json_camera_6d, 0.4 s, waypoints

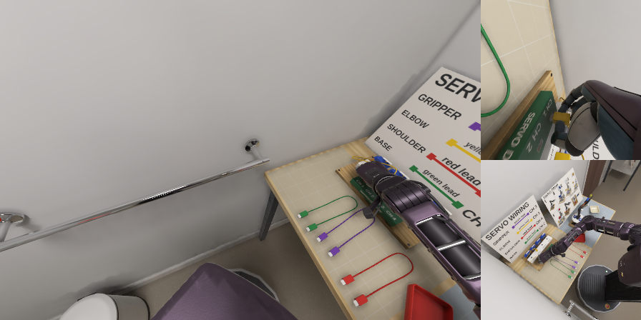R 412 61 574, 58 25 77, -37 -77 53, 3, tips 12 28 89, 16 50 92, 5 38 53, -8 36 47, -18 35 43. Base. Camera 1346, 0 -63 -78
{"arm": {"position": [0.412, 0.061, 0.574], "rotation": [-0.726, 0.589, 0.355, -0.366, -0.768, 0.525], "gripper": 0.003, "thumb": [0.012, 0.028, 0.089], "index": [0.016, 0.050, 0.092], "middle": [0.005, 0.038, 0.053], "ring": [-0.008, 0.036, 0.047], "little": [-0.018, 0.035, 0.043]}, "base": [0.000, 0.000, 0.000]}

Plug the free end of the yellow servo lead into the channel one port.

{"arm": {"position": [0.413, 0.066, 0.579], "rotation": [-0.728, 0.589, 0.350, -0.365, -0.766, 0.529], "gripper": 0.000, "thumb": [0.017, 0.042, 0.083], "index": [0.018, 0.036, 0.083], "middle": [0.005, 0.038, 0.053], "ring": [-0.008, 0.036, 0.047], "little": [-0.018, 0.036, 0.043]}, "base": [0.000, 0.000, 0.000]}
